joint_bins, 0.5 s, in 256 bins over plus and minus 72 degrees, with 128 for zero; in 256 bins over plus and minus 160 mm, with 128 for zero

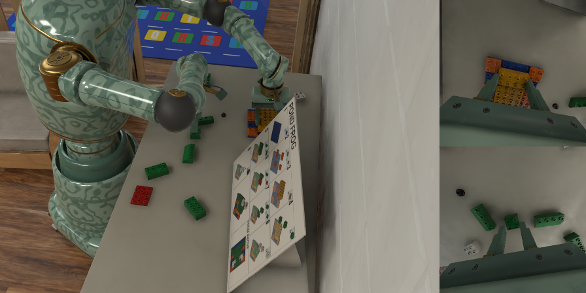R joints 109 23 -110 123 -122 87 -115, 390 -64 791, 0 -1 -100, 17 -99 1, 30. L joints 95 0 -90 54 113 -101 3, 612 -6 782, 1 0 -100, -99 -11 -1, 57. Torso joints 198. Base. Camera 633 -1115 1790, -11 69 -71, 99 16 0

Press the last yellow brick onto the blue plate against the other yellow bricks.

128 128 128 127 128 128 127 69 125 127 128 124 125 131 125 108 128 128 128 128
